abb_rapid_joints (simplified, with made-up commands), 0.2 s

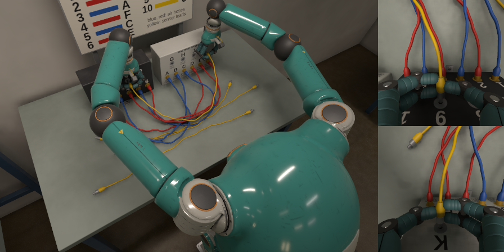R joints 106 49 -60 61 84 -99 -58, 649 -205 107, 6 1 -100, -4 100 1, 7, tips 0 -14 129, 12 11 130, -12 10 130. L joints 111 45 -69 58 89 -95 -57, 652 171 106, 5 1 -100, 7 100 1, 7, tips 0 12 128, 12 -11 129, -12 -12 130. Torso joints 413. Base. Camera -43 353 850, 46 -32 -83, -53 -85 3
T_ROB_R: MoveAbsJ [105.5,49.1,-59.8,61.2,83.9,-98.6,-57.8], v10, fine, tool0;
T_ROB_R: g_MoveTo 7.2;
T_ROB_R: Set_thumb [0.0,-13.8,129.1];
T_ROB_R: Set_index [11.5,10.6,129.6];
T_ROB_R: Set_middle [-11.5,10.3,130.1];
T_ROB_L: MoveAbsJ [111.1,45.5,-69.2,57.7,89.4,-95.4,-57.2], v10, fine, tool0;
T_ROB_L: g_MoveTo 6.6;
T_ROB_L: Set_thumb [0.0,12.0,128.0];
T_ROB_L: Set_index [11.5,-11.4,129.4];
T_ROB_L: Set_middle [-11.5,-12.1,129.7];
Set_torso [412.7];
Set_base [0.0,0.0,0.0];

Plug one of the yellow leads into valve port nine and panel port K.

T_ROB_R: MoveAbsJ [105.8,48.6,-60.0,60.0,83.6,-98.5,-58.4], v30, fine, tool0;
T_ROB_R: g_MoveTo 0.0;
T_ROB_R: Set_thumb [0.0,-4.9,123.3];
T_ROB_R: Set_index [11.5,2.3,124.1];
T_ROB_R: Set_middle [-11.5,1.9,125.4];
T_ROB_L: MoveAbsJ [111.2,45.2,-69.2,57.2,89.0,-95.0,-57.4], v20, fine, tool0;
T_ROB_L: g_MoveTo 0.0;
T_ROB_L: Set_thumb [0.0,2.5,122.6];
T_ROB_L: Set_index [11.5,-3.3,125.2];
T_ROB_L: Set_middle [-11.5,-4.6,125.7];
